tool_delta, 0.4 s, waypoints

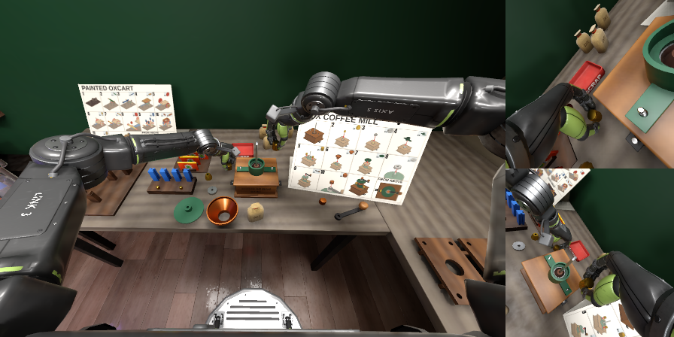R 77 343 434, 0 100 1, -47 -1 88, 16, tips 15 31 124, 23 62 125, 6 63 125, -10 42 56, -22 41 51. L -107 529 523, 0 100 0, -34 0 -94, 29, tips 15 -25 124, 24 -69 125, 7 -69 125, -10 -40 66, -21 -39 60. Base. Head 0 47. Camera 557, 0 73 69, 100 0 0

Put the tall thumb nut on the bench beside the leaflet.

R499469427500500523485t501516495i499493498m500491497r500499501l501499501 L513510448502515491544t500522500i500478500m500478500r500500500l500500500 B500500500
